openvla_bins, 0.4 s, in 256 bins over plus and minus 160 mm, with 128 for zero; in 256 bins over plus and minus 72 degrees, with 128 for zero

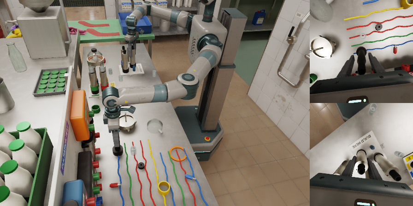R -179 -391 1663, -4 77 64, -47 55 -69, 42. L -186 177 1012, -3 77 63, 16 63 -76, 56. Base. Camera 888, 4 -77 -64

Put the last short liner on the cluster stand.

128 125 126 128 128 128 103 128 128 127 128 128 128 45 128 128 128
